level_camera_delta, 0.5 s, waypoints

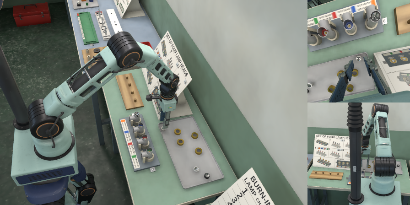R 92 1110 911, -1 100 -1, -30 0 95, 40. Base. Camera 1182, 3 73 68, 100 -4 0

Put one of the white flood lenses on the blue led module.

R500538499500500499499
